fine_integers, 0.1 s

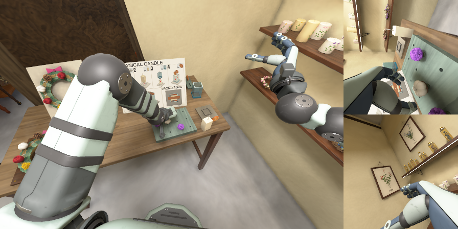R 554 -207 498, 80 60 0, 55 -74 38, 81, tips 13 -10 103, 18 89 104, 3 90 105, -11 90 102. L 579 82 99, 43 32 -84, -60 80 0, 50, tips 12 -8 104, 20 -70 105, 5 -71 105, -8 -34 55. Base. Camera 130 7 674, 63 7 -77, 11 -99 0
55355,-20745,49767,-18280,-10383,-20963,8060,1252,-1034,10330,1776,8898,10428,330,8962,10528,-1056,8989,10218,57934,8220,9896,-8152,24569,2404,4979,1240,-811,10448,2016,-7033,10539,503,-7068,10499,-831,-3383,5536,0,0,0

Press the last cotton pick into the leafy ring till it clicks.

55385,-20750,49764,-18277,-10394,-20973,8060,1251,-1032,10330,1776,8896,10428,329,8961,10529,-1056,8988,10219,57932,8208,9527,-8151,24570,2401,4531,1240,-1211,10448,2016,-6733,10539,503,-6768,10499,-834,-3386,5504,1,-2,2
